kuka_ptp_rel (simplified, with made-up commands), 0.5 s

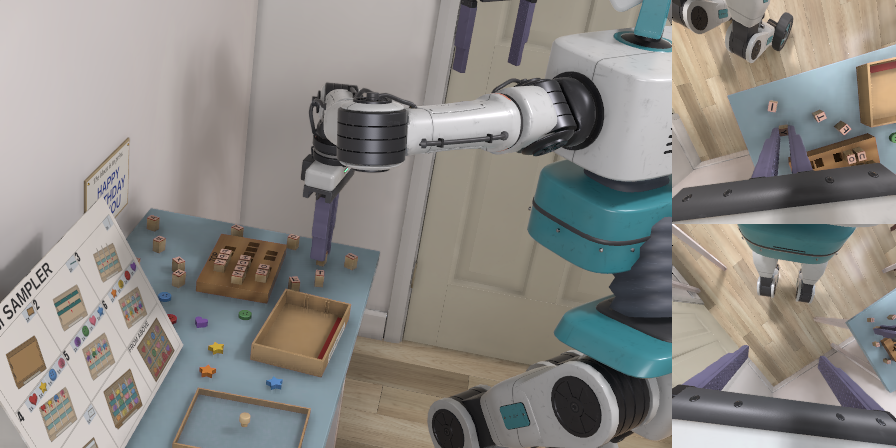R joints 123 9 -89 88 -57 97 -99, 372 20 295, 0 0 -100, 0 100 0, 128. L joints 44 96 -57 128 85 -77 70, 301 406 27, 0 0 -100, -59 81 0, 16. Torso joints 208. Base. Camera -838 1317 817, 69 -57 -45, -58 -80 12

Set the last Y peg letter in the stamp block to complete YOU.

L: PTP_REL {A1 3.01, A2 2.11, A3 3.92, A4 0.35, A5 5.31, A6 -4.81, A7 -4.81}
L: GRIP(0.0)
